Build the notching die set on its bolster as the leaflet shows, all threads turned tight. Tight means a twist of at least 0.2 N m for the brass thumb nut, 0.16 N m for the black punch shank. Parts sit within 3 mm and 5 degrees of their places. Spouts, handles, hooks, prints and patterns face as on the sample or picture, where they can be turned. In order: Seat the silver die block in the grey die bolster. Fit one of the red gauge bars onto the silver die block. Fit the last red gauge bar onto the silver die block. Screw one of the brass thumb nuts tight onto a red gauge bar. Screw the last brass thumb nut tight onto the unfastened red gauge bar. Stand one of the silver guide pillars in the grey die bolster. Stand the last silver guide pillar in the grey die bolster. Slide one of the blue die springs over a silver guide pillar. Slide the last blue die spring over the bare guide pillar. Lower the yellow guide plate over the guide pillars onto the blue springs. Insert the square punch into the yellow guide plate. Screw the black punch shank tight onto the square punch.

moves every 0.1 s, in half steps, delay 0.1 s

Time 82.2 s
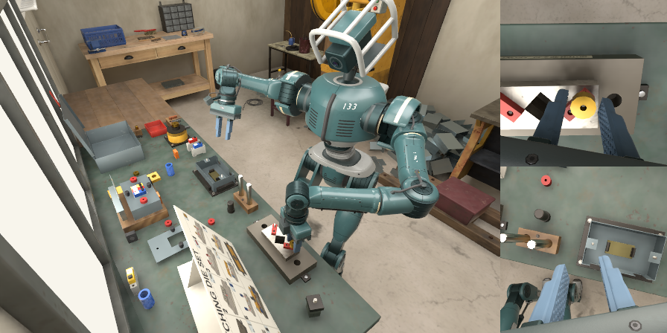C538 R469639471484595473414501552034e467609557 L528683378502600500544499410034e601628375

L500500500498392500500
L500500500498392498500
L500500500500394498500
L500500500498392500500
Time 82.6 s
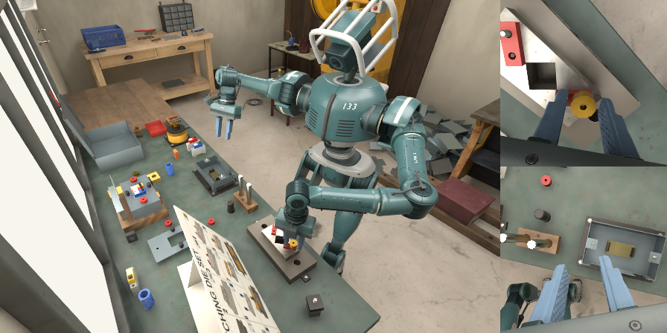C538 R469639471484595473414501552034e467609557 L528683378502600500595498470034e601629375

L500500500498392500500
L500500500498392500500
L500500500498392500500
L500500500498392498500
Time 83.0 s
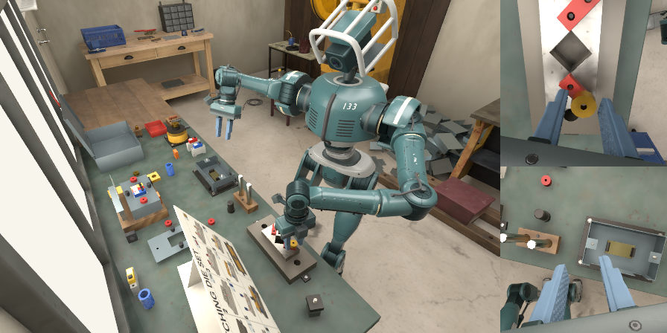C538 R469639471484595473414501552034e467609557 L528683378502600500587499549034e602631375

L500500500498392498500
L500500500498392500500
L500500500498394500500
L500500500498392498500
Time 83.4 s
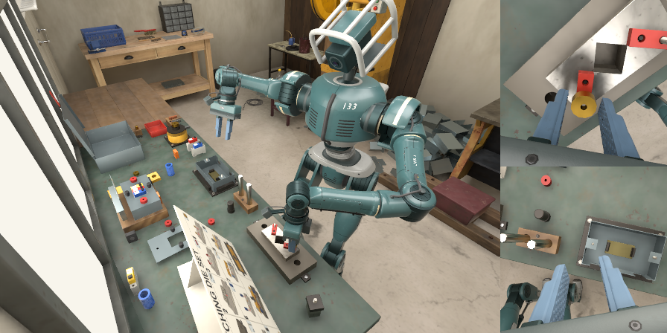C538 R469639471484595473414501552034e467609557 L528683378502600500523500597034e602632375

L498500502498392498500
L500502500498392500500
L500500500498394500500
L500500500498392500500
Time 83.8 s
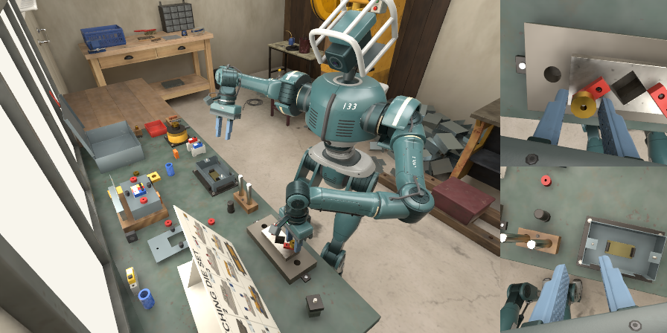C538 R468639471484595473414501552034e467609557 L528683378502600500445501583034e602634376

L500500500498392498500e499520506
L500500500498392498500
L500500500498392500500
L500500500498392500500
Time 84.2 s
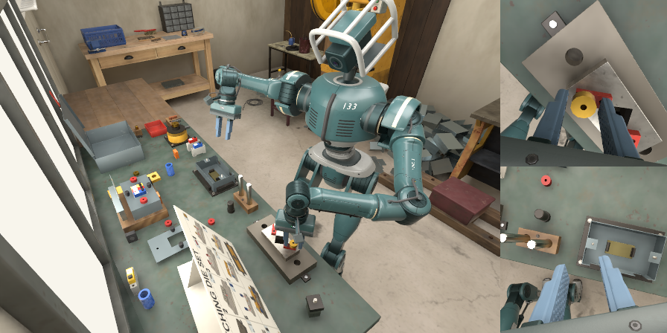C538 R468639471484595473414501552034e467609557 L528683378502600500401502516034e601638377

L500500500500392500500
L500500500500392498500
L500500500498392498500
L500500500498394498500
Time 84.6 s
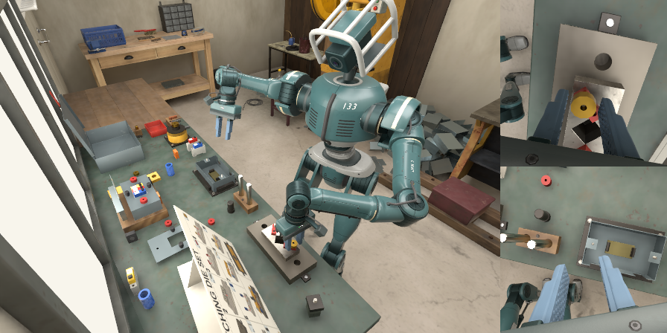C538 R469639471484595473414501552034e467609557 L528683378502600500421502439034e601641378

L500500500498400500500
L500500500500438500500
L500502500500478500500
hold
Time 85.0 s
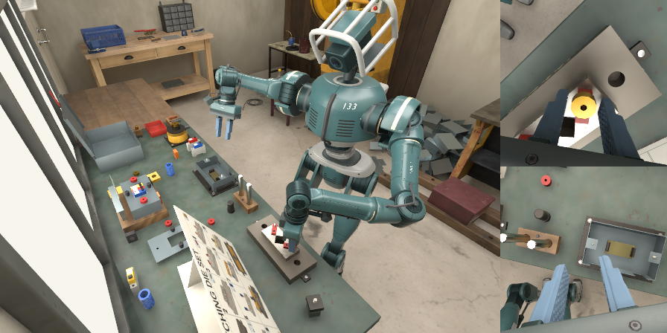C538 R469639471484595473414501552034e467609557 L528683378502600500468501405034e601644379

hold
L500500500500510500466
L500500500500524500500
L500500500500556500500
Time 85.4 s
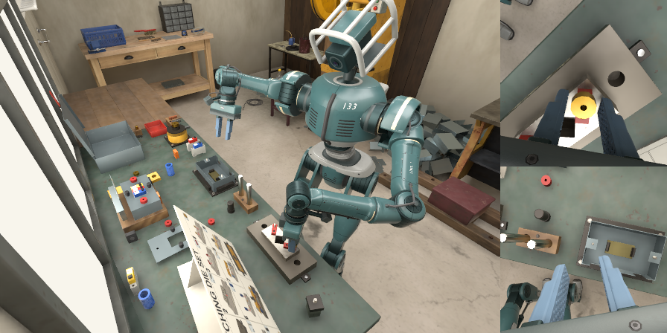C538 R469639471484595473414501552034e467609557 L528683378502600500463501407029e601644379

L500500500502588500500
L500500500502604500500
L500500500502608500500
L500500500502608500500
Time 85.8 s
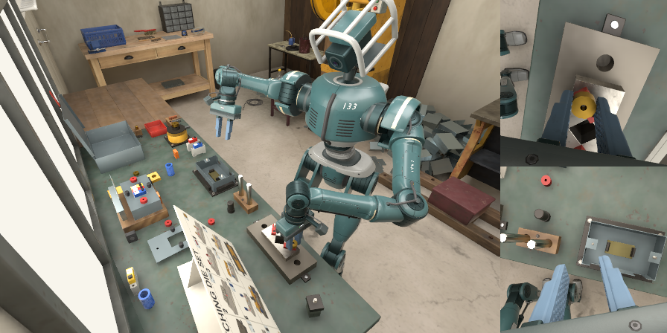C538 R469639471484595473414501552034e467609557 L528683378502600500414502449025e601641378

L500500500502608500500
L500500500504608499500
L500500500504608499500
L500500500502608500500
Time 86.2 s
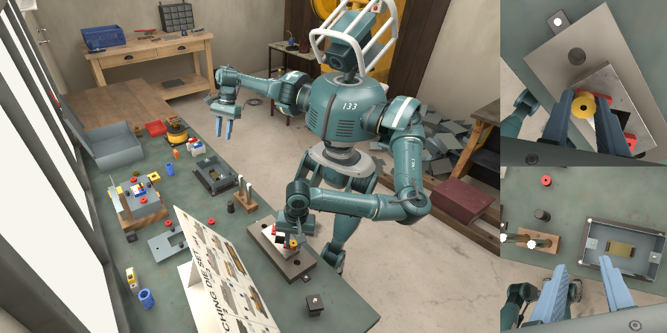C538 R469639471484595473414501552034e467609557 L528683378502600500404502529025e601638377

L500500500502608500500
L500500500502608502500
L500500500502606502500
L500500500502606502500
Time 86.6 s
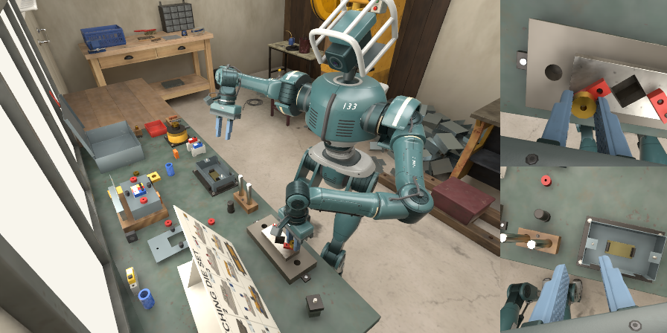C538 R468639471484595473414501552034e467609557 L528683378502600500455501590024e601635376

L500500500502608500500
L500500500502608500500
L500500500502608502500
L502500500504608501500
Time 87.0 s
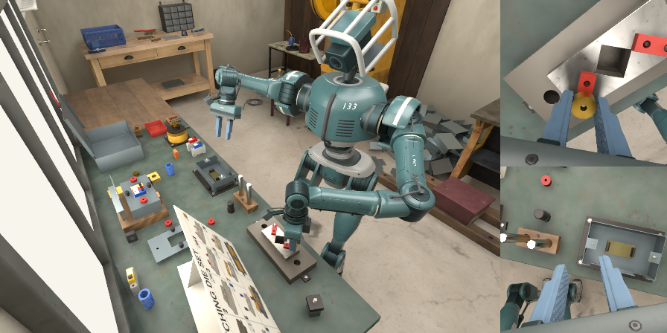C538 R469639471484595473414501552034e467609557 L528683378502600499535500594024e601633376

L502500500504608499500
L500500500502608500500
L500500502502608500500
L500500502504606499500
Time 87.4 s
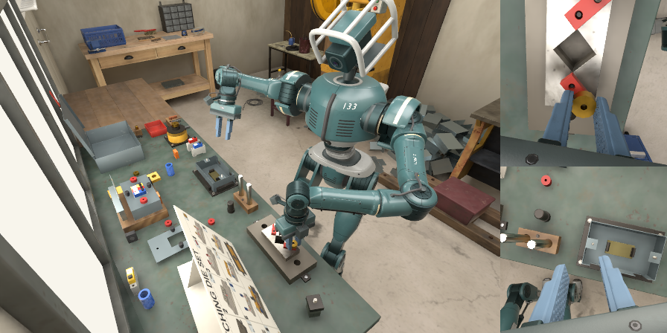C538 R469639471484595473414501552034e467609557 L528683378502600499592499538023e602631375

L500500502504606499500
L500500502504608499500
L500500502504608499500
L502500502502608500500
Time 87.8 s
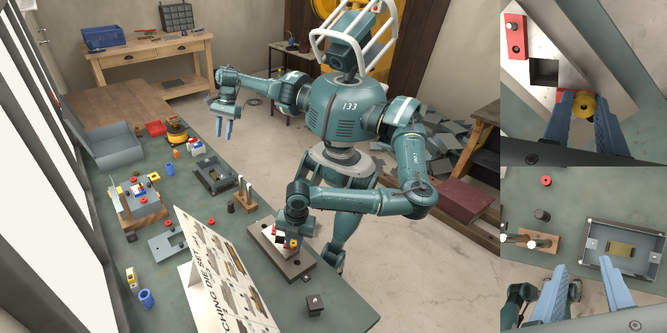C538 R469639471484595473414501552034e467609557 L528683378501600500591499459023e602629375

L502500502502602500500
L502500502502564500500
L502500500500524498500
L500500500500508498500
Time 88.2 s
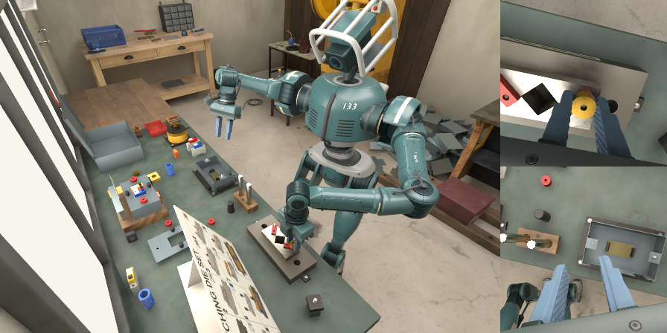C538 R468639471484595473414501552034e467609557 L528683378501600500555499417024e602628375

hold
L500500500500510500500
L500500500500548500500
L500500500502580502500
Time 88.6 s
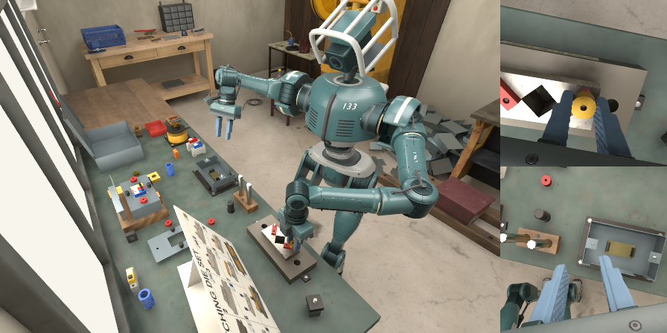C538 R469639471484595473414501552034e467609557 L528683378502600500549499413024e601628375

L500500500502560502500
L500500500500524500500
hold
hold
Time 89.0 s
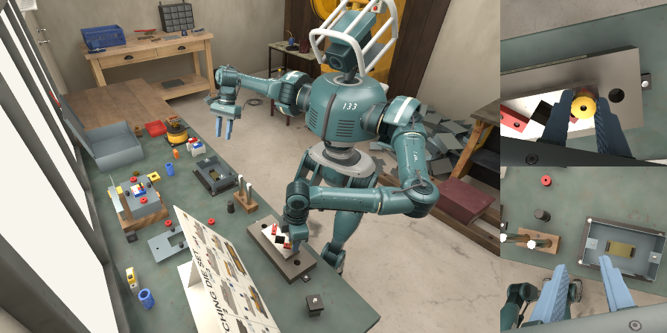C538 R469639471484595473414501552034e467609557 L528683378502600500516500401025e602627375

L500500500500500500519
hold
hold
hold
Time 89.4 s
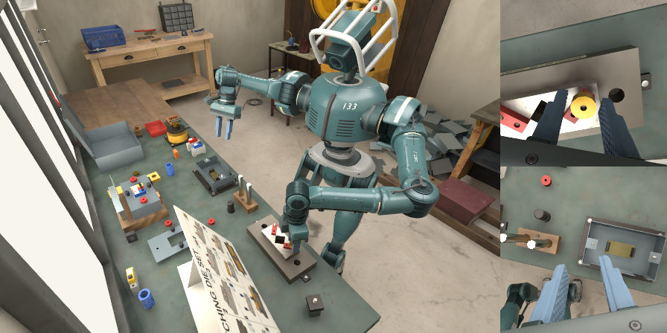C538 R469639471484595473414501552034e467609557 L528683378502600500516500401040e602627375

hold
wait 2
L500500500500492500500
L500500500500478500500
L500500500498446500500
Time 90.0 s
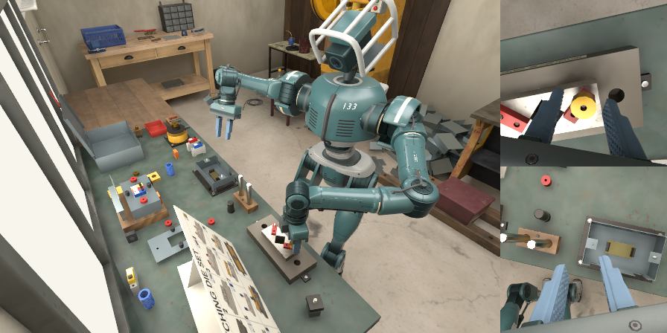C538 R469639471484595473414501552034e467609557 L528683378502600500519500402044e602627375

L500500500498412500500
L500500500498396498500
L500500500498392498500
L500500500498394500500
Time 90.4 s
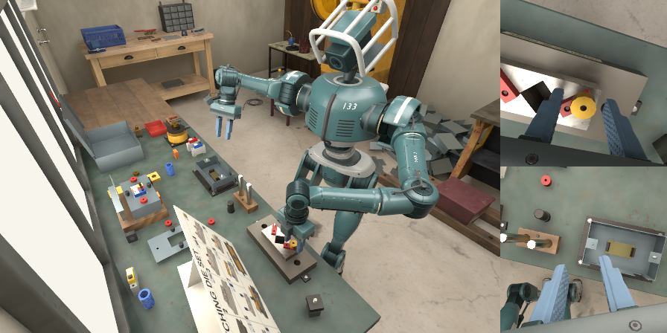C538 R469639471484595473414501552034e467609557 L528683378502600500570498428044e602628375

L500500500498394500500
L500500500498394500500
L500500500498394500500
L500500500498394498500
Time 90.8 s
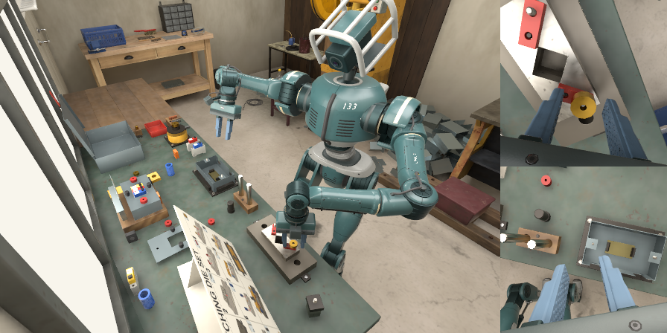C538 R469639471484595473414501552034e467609557 L528683378502600500600498501044e602630375

L500500500500392498500
L500500500498392500500
L500502500498400500500
L500500500498438500500
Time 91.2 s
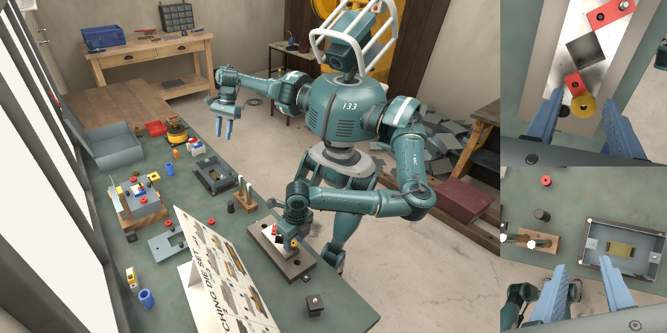C538 R468639471484595473414501552034e467609557 L528683378502600500568499574044e602631375

hold
L500500500500498500500
hold
R500500500500500500510 L500498500
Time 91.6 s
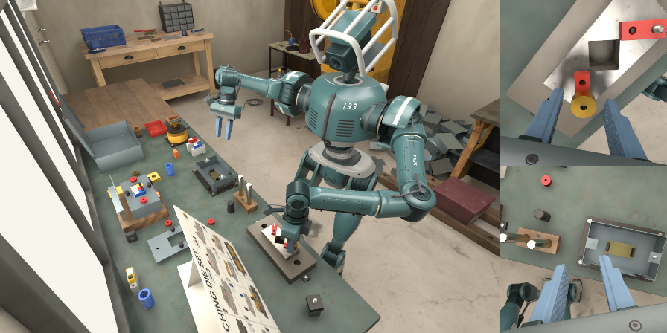C538 R469639471484595473414501552034e467609557 L528683378502600500545499589044e602632375

L500492500
L500482500
L502464500500498500500
L508448499500494502500
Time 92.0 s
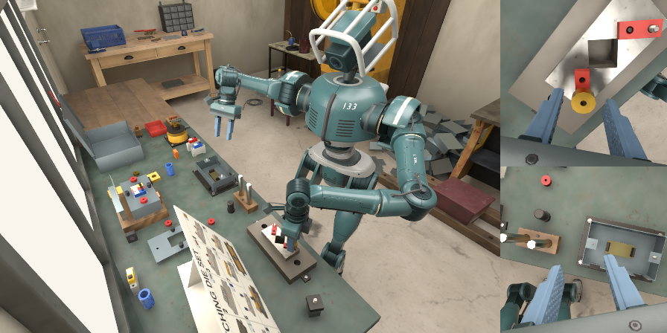C538 R469639471484595473414501552044e467609557 L528681378502600500545499589044e602631375

L526442497499484504500
L542442494499474506500
L550448495499470508500
L552454495498468511500
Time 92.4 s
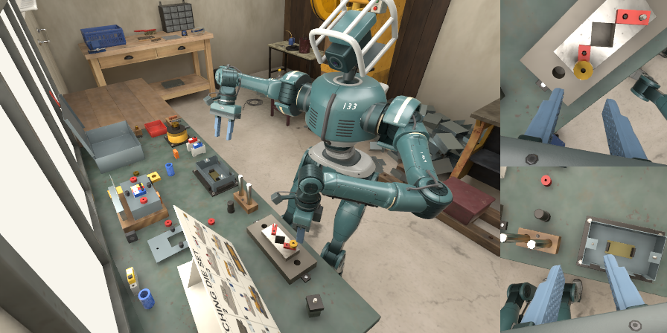C538 R469639471484595473414501552044e467609557 L535668378498600499532501595044e608627373

L554460494500466510500
L556464494500466510500
L554466494499466508500
L552468495499466508500
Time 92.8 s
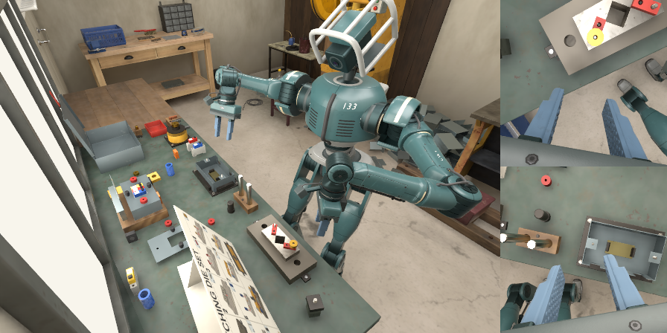C538 R469639471484595473414501552044e467609557 L547659377489599496506504600044e623624371

L554468494499466508500
L553468492498466511500
L553468492498466511500
L554466494499466508500
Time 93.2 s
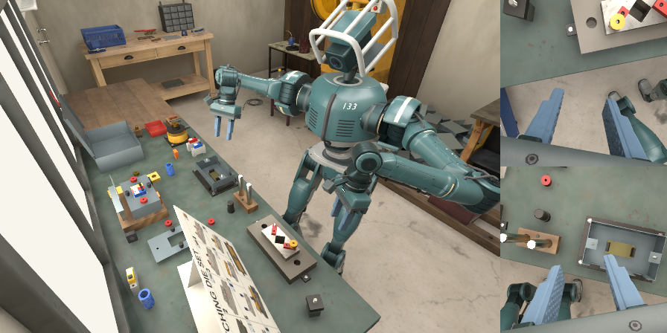C538 R469639471484595473414501552044e467609557 L559652375483598492480505598044e637622372

L554466494499466508500
L553468492500468510500
L553468492498468511500
L550470493499470508500
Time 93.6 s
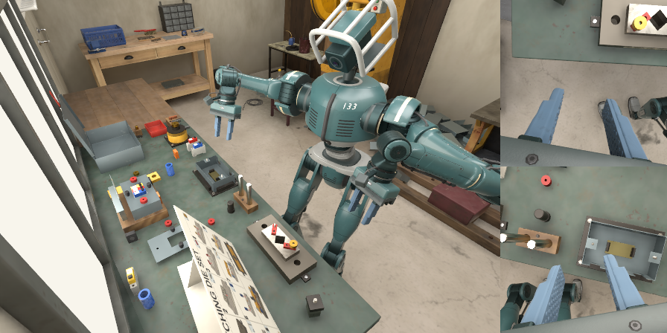C538 R469639471484595473414501552044e467609557 L571644374478597486455503589044e650619376

L542476494499474506500
L534480496499480504500
L522486498501486504500
L512492498500492502500
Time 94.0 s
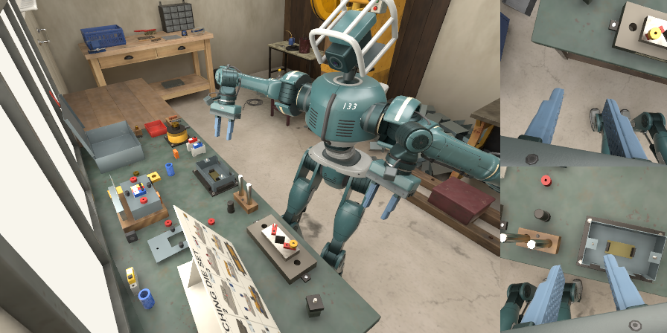C538 R469639471484595473414501552044e467609557 L580639373476595481439501580044e660617380

hold
L502500500
L500500500
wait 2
B500497503
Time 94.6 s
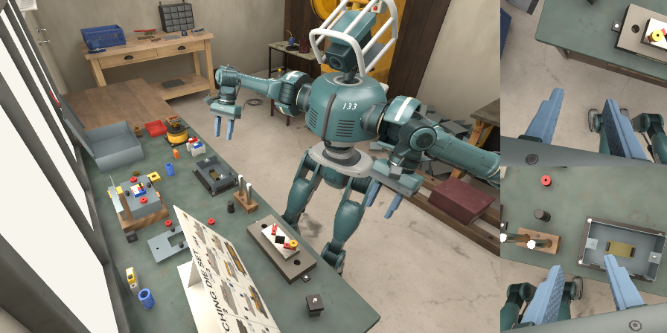C538 R469639471484595473414501552044e467609557 L581639373476595481438500578044e662617381

B501491508
B503485513
B504480517
B505475522
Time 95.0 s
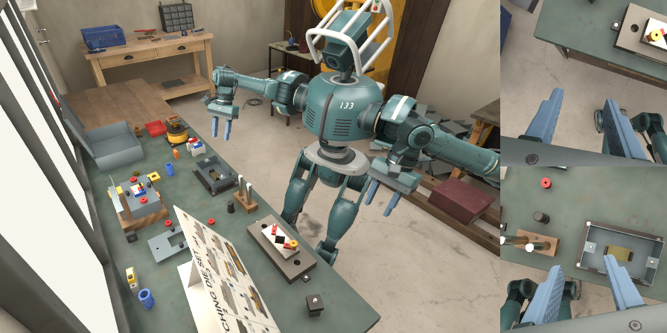C538 R465639470485595473413500549044e463609556 L580639375477595480435500576044e661617384

B506471526
B507468528
B508467530
B508466531
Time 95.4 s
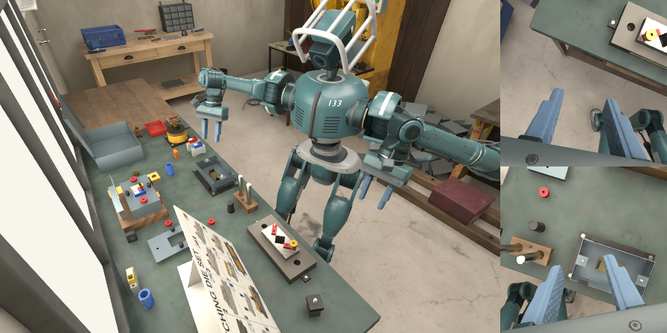C538 R456639467487595472409500542044e448609553 L578639381478595478429500571044e659617396

B507466531
B507467529
B507469527
B506472525
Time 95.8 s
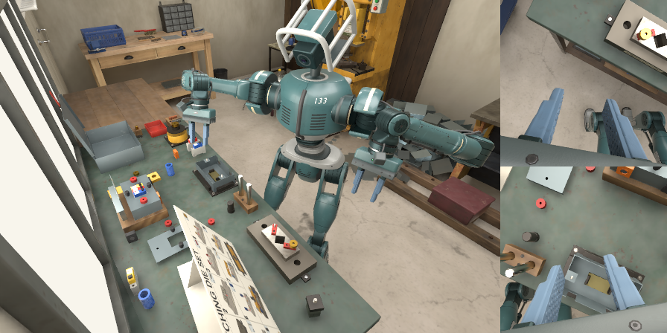C538 R446639462490595470406501533044e429609546 L575638388481595476423500564044e654617410

B505477521
B504482516
B502487512
B501493507
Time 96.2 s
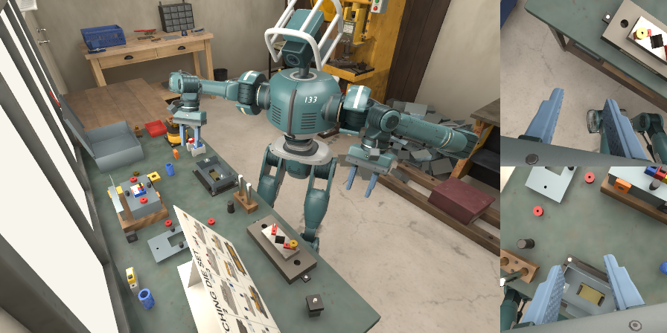C538 R439639458492595470404501528044e417609541 L573639392482595475419500559044e650617420

hold
hold
hold
hold
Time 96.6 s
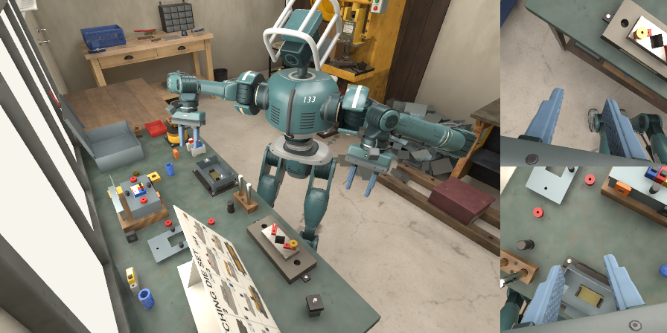C538 R439639457492595470404501527044e415609540 L573639392482595475419500559044e649617422

R491506504
R481512508502500500500
R468520514504498499500
R457528518506498499500
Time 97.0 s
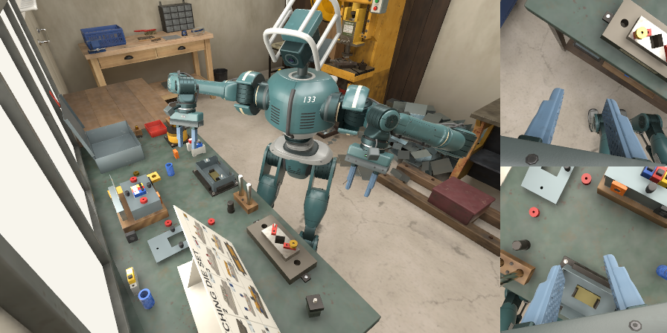C538 R436641458492595471404500527044e415610541 L573639392482595475419500559044e649617422

R441536523508496499500
R428544528508496499500
R418550531508496499500
R417552534510496498500
